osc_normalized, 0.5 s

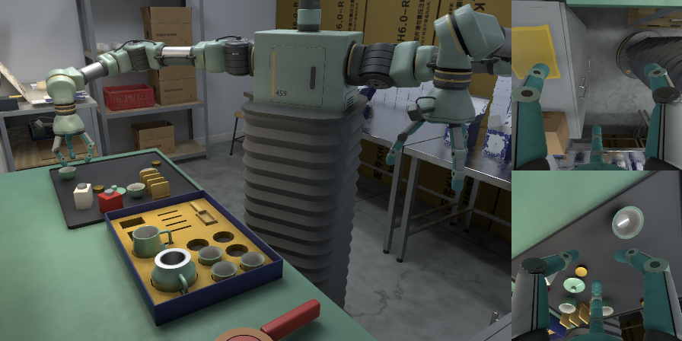R 361 -656 1002, 0 1 -100, -100 -2 0, 60, tips 0 -39 146, 33 19 146, -33 19 146. L 375 403 1181, 0 0 -100, 0 -100 0, 142, tips 0 82 147, 71 -41 147, -71 -41 147. Base. Camera 1157 428 1456, -82 -43 -38, -47 88 0

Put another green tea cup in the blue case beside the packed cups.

[-0.085, -0.325, -0.164, 0.000, -0.007, -0.034, 0.15, 0.000, 0.000, 0.000, 0.000, 0.000, 0.000, 0.000, 0.000, 0.000, 0.001, -0.003, 0.000, 0.000, 0.000, 0.000, -1.00, 0.000, 0.000, 0.000, 0.000, 0.000, 0.000, 0.000, 0.000, 0.000, 0.000, 0.000, 0.000]
